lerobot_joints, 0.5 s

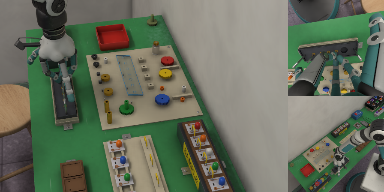R joints -12 18 135 0 27 4, 420 77 61, 0 0 -100, 99 15 0, 3, tips 0 -8 147, 109 -35 132, 6 7 147, -7 8 147, -109 -35 133. Torso joints 668. Base. Camera 64 -922 904, 41 63 -66, 85 -53 1
{"j1.pos": -12.0, "j2.pos": 18.1, "j3.pos": 134.7, "j4.pos": -0.2, "j5.pos": 27.0, "j6.pos": 3.8, "grip.pos": 2, "thumb_x.pos": 0.0, "thumb_y.pos": -8.2, "thumb_z.pos": 147.2, "index_x.pos": 108.6, "index_y.pos": -35.0, "index_z.pos": 132.1, "middle_x.pos": 6.0, "middle_y.pos": 7.2, "middle_z.pos": 147.1, "ring_x.pos": -6.5, "ring_y.pos": 8.2, "ring_z.pos": 147.3, "little_x.pos": -108.8, "little_y.pos": -35.2, "little_z.pos": 133.0, "t1.pos": 667.9, "forward.pos": 0.0, "left.pos": 0.0, "turn_left.pos": 0.0}

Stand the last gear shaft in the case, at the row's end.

{"j1.pos": -12.1, "j2.pos": 19.1, "j3.pos": 134.4, "j4.pos": -0.3, "j5.pos": 26.2, "j6.pos": 4.0, "grip.pos": 0, "thumb_x.pos": 0.0, "thumb_y.pos": -6.5, "thumb_z.pos": 146.3, "index_x.pos": 109.2, "index_y.pos": -35.2, "index_z.pos": 131.6, "middle_x.pos": 4.9, "middle_y.pos": 6.3, "middle_z.pos": 146.1, "ring_x.pos": -4.8, "ring_y.pos": 6.3, "ring_z.pos": 146.3, "little_x.pos": -110.2, "little_y.pos": -35.6, "little_z.pos": 131.6, "t1.pos": 667.9, "forward.pos": 0.0, "left.pos": 0.0, "turn_left.pos": 0.0}
